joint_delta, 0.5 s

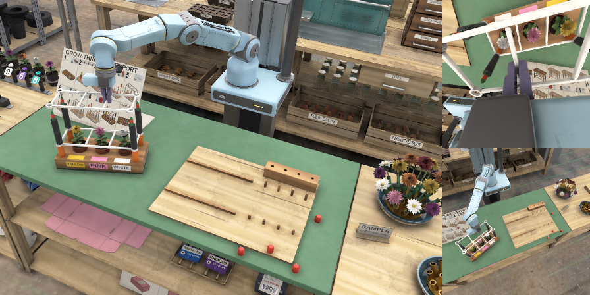R joints 19 59 -21 38 -2 94 -81, 717 -281 282, 16 6 -98, 35 -94 0, 5. Torso joints 571. Base. Camera 1703 525 1064, -73 -27 -63, -39 92 5

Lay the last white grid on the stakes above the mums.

R496497504535515455509495 B500500500
